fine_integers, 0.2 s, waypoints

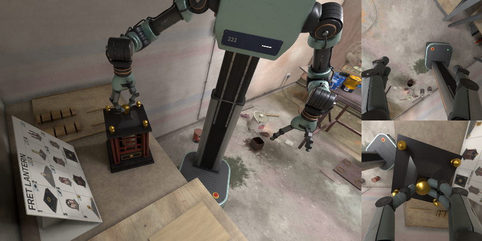R 412 -417 1143, -1 0 -100, 82 -57 0, 22, tips 0 -19 145, 12 20 146, -12 20 146. L 270 285 1055, 0 0 -100, 0 -100 0, 126, tips 0 75 145, 12 -74 147, -12 -74 147. Base. Camera 991 -88 1669, -73 -13 -67, -26 96 11
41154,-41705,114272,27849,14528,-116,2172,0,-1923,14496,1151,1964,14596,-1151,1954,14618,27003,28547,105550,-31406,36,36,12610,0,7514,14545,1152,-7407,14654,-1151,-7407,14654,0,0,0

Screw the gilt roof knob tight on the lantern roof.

41237,-41641,114264,30605,6920,-21,669,0,-447,13911,1152,877,14210,-1152,764,14224,27011,28562,105541,-31413,36,32,12610,0,7516,14543,1152,-7410,14652,-1151,-7410,14652,7,-2,1
